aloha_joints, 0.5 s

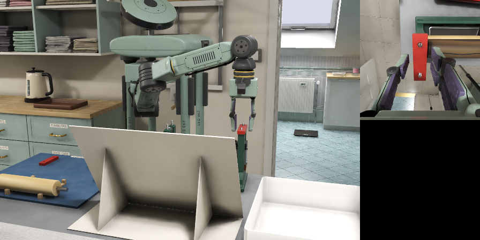R joints -23 116 -86 58 -70 106 78, 577 495 1060, 0 0 -100, 10 -99 0, 40. Torso joints 617. Base. Camera 1814 730 1358, -92 -33 -22, -34 94 -1
[-0.397, 2.017, -1.503, 1.010, -1.216, 1.857, 1.370, 0.33, 0.617, 0.000, 0.000, 0.000]

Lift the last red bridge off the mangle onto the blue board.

[-0.397, 2.017, -1.503, 1.010, -1.217, 1.857, 1.369, 0.16, 0.617, 0.000, 0.000, 0.000]
